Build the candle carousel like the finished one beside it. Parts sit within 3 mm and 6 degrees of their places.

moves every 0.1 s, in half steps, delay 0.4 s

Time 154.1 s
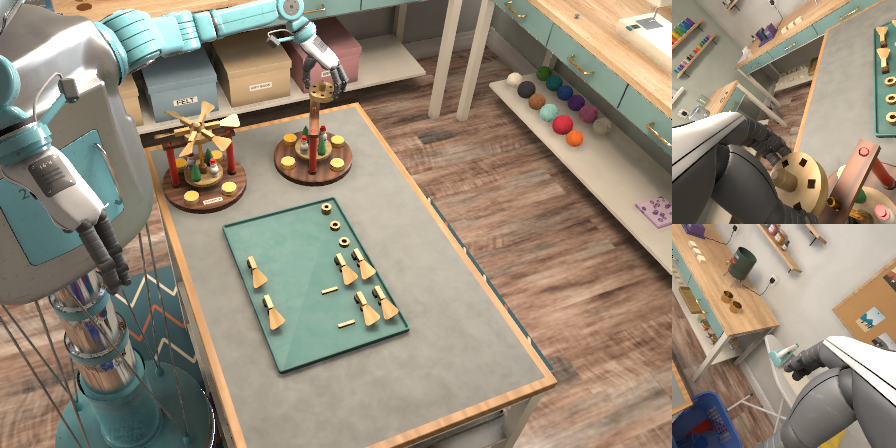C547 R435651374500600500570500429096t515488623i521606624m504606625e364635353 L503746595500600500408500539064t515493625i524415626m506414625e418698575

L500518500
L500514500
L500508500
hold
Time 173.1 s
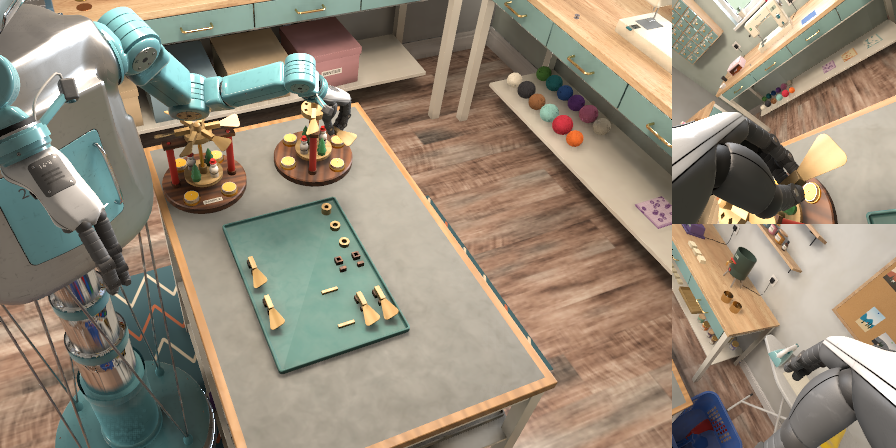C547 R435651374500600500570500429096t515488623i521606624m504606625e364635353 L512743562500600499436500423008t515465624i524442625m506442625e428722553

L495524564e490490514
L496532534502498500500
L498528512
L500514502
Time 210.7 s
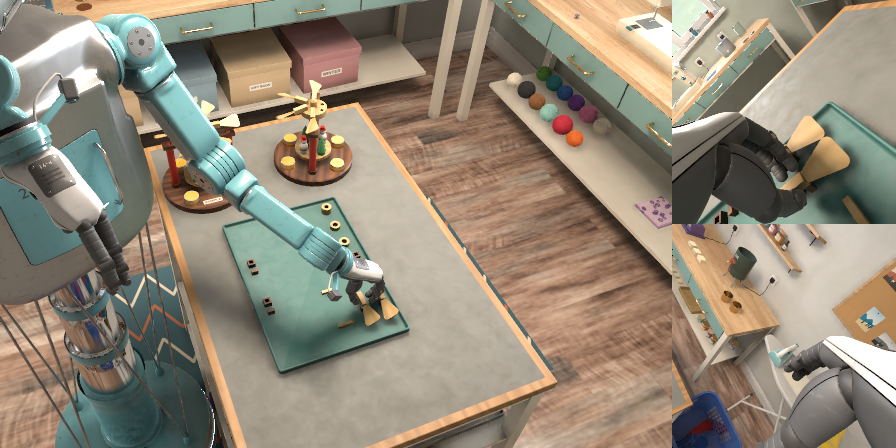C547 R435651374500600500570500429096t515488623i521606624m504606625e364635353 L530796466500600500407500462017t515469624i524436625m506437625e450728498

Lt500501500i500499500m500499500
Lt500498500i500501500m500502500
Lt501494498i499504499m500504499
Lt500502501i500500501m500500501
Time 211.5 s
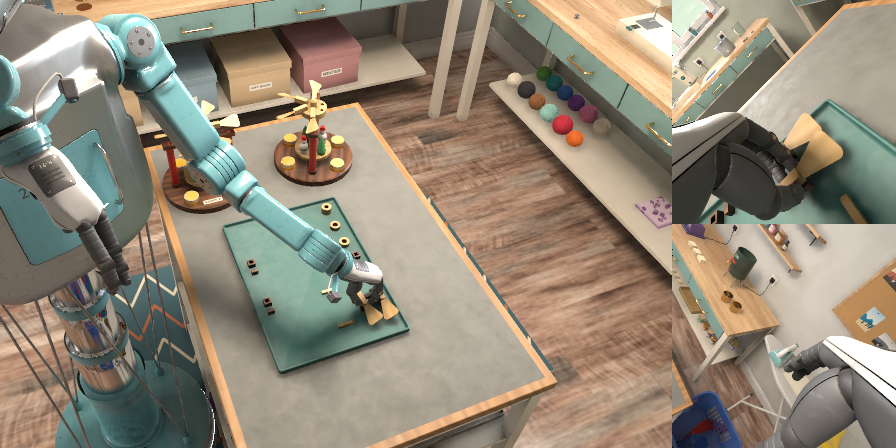C547 R435651374500600500570500429096t515488623i521606624m504606625e364635353 L530796466500600500407500462012t515465624i523438625m506439625e450728498

Lt500502500i500504500m500500501
Lt500501500i500501500m500501500
Lt500496499i500502500m500503499
Lt501492498i499501499
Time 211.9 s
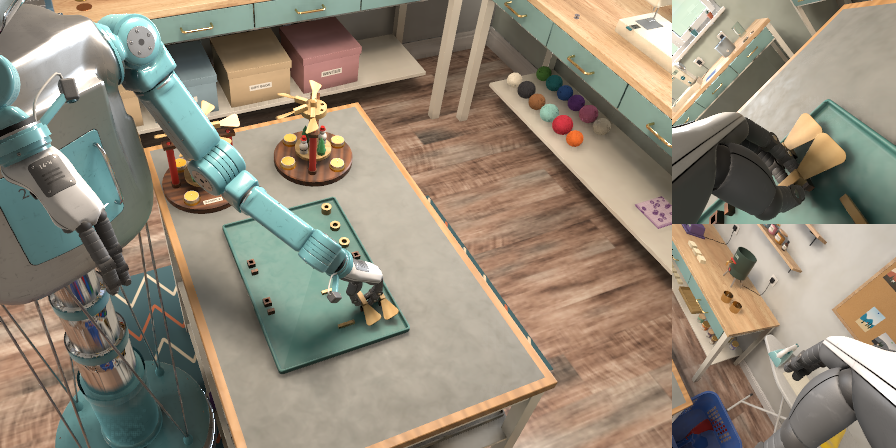C547 R435651374500600500570500429096t515488623i521606624m504606625e364635353 L530796466500600500407500462009t516464624i524440625m506441625e450728498

Li499502499m500503498
Lm500504498
Li500503499
L500496500
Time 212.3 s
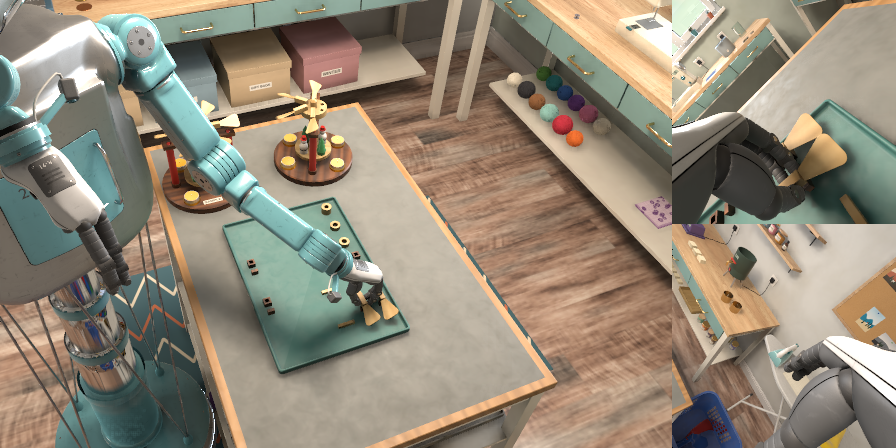C547 R435651374500600500570500429096t515488623i521606624m504606625e364635353 L530796466500600500407500462009t516464624i524440625m507441625e450728498

L500484500m499503499
L500472502
L496458518
L492448540
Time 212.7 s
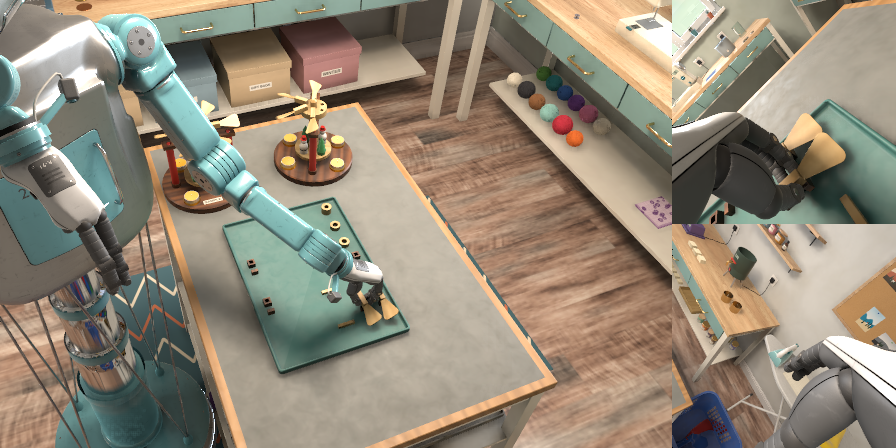C547 R435651374500600500570500429096t515488623i521606624m504606625e364635353 L530796466500600500407500462008t516464624i524441625m507441625e450728498

L489442566500496500500
L485442586500492500500
L483446598500488502500
L483450600500484502500
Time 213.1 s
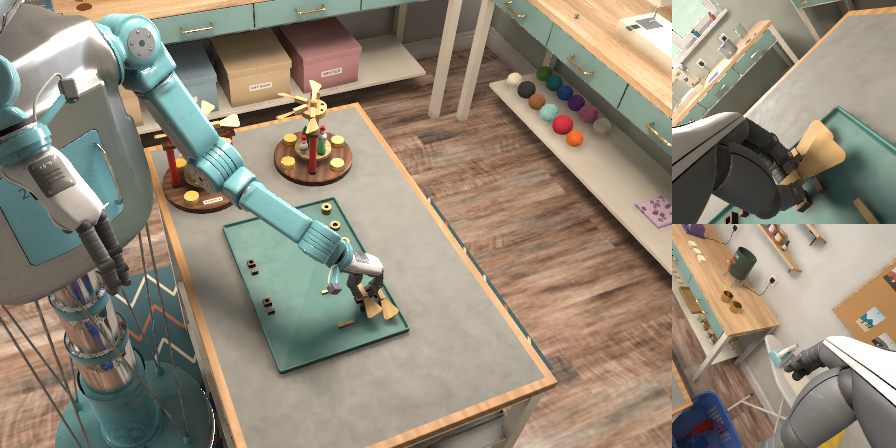C547 R435651374500600500570500429096t515488623i521606624m504606625e364635353 L529786471500600500407500462008t516464624i524441625m506441625e448730504

L483452602500482500500e481498566
L483454602500480500500
L483456602502480500500
L483458602502482502500
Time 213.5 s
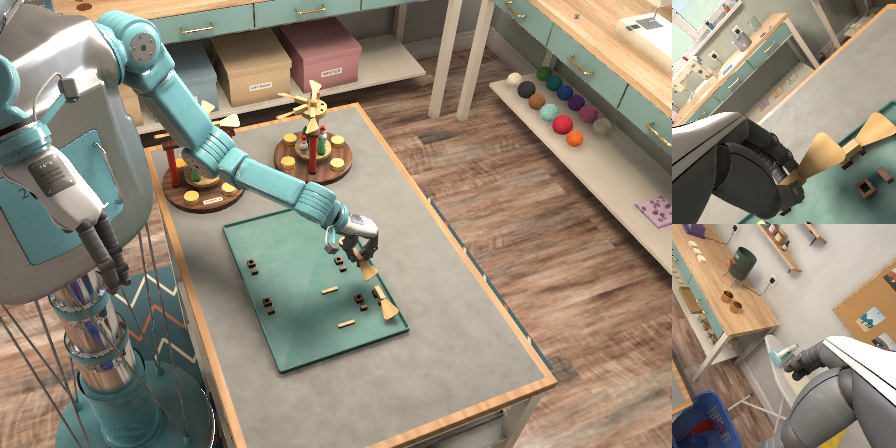C547 R435651374500600500570500429096t515488623i521606624m504606625e364635353 L526775491500600499411500454008t516464624i524441625m506441625e442732518

L483458604500482502500
L483456604500482500500
L483456604502482500500t499494498
L483456602502480500500
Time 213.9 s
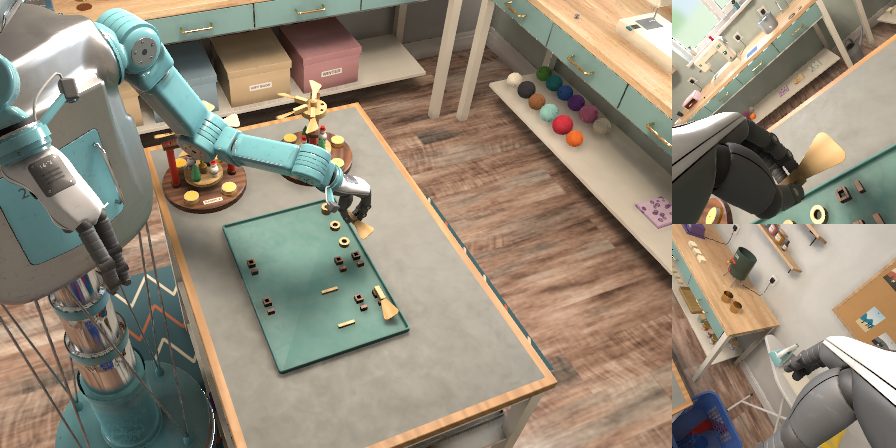C547 R435651374500600500570500429096t515488623i521606624m504606625e364635353 L522765513500600500419500442008t516464624i524441625m506441625e438730530

L483458602500480500500e488484544
L483458602500482500500e488482544
L483456604502482502500e490480540
L483456604502480502500e492480534
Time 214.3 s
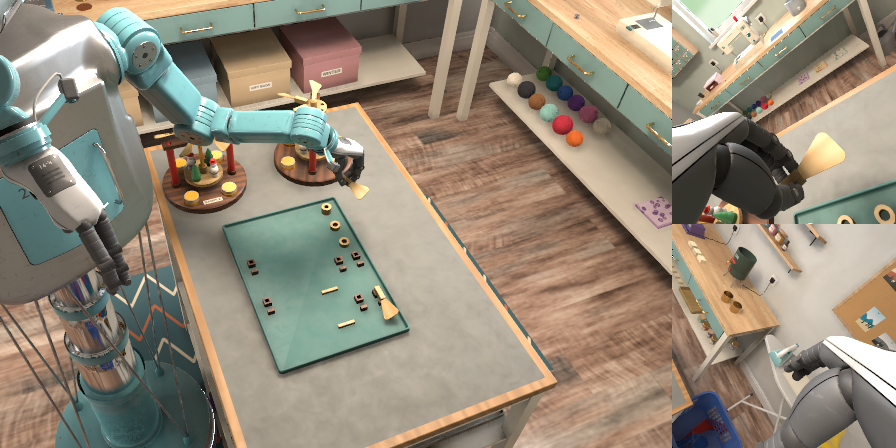C547 R435651374500600500570500429096t515488623i521606624m504606625e364635353 L519757532500600500426500433008t515464624i524441625m506441625e434728540

L483460604500480500500e492480532
L483464604500482500500
L483468608502482500500
L481474608502484500500
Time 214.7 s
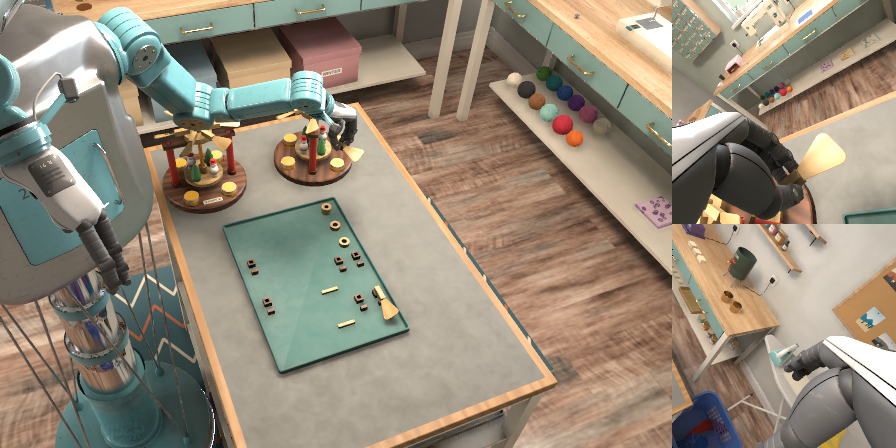C547 R435650374500600500570500429096t515488623i521606624m504606625e364635353 L515747556500600500437500422008t515464623i524441625m506441625e431724548

L483490598500488500500
L487506582
L491520554502496500500
L494528528
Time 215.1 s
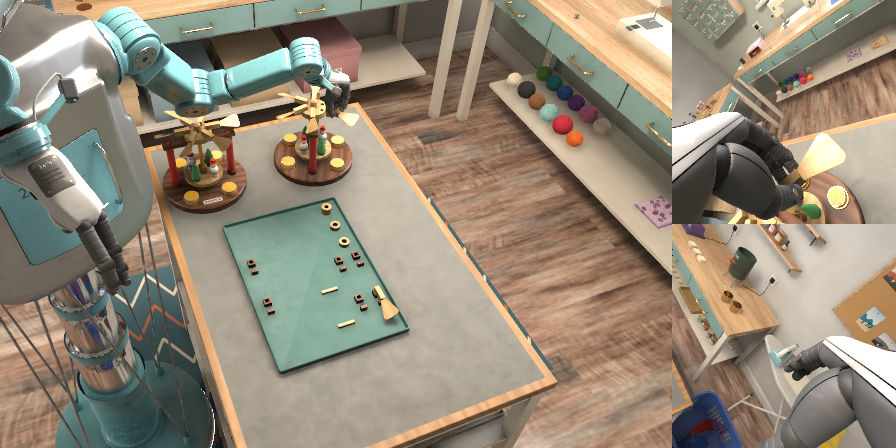C547 R435651374500600500570500429096t515488623i521606624m504606625e364635353 L512741576500600500446500416008t515464623i524441625m506441625e430720554

L498522508
L500510502
hold
hold
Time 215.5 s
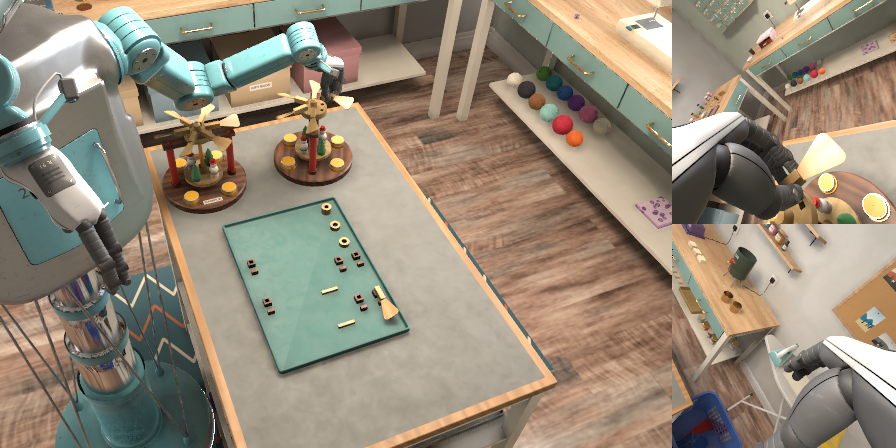C547 R435651374500600500570500429096t515488623i521606624m504606625e364635353 L509745588500600500449500414008t515464623i524441625m506441625e428719556

L496512498504504494500
L490524496506508488500
L490530496504506490500
L496528498502504494500
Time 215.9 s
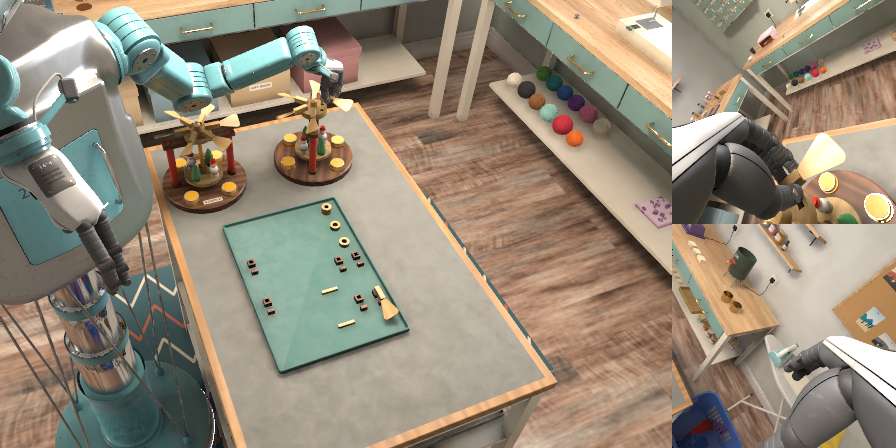C547 R435651374500600500570500429096t515488623i521606624m504606625e364635353 L509746589501600500449501414008t515464623i524441625m506441625e428719556

L502528500
L502524500
Le496500502
L500504500t501494498i499503499m500503499
